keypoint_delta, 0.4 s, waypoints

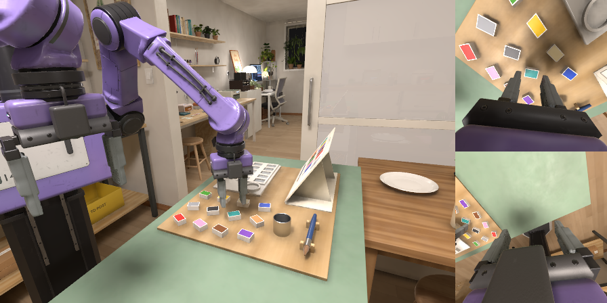R -209 141 299, 0 100 0, -68 0 -73, 94. L -3 308 544, -1 100 0, 98 0 21, 41. Base. Camera 371, -2 31 95, 100 5 0

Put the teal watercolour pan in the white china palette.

R500500500 L501534499500500499500500501 B500500500
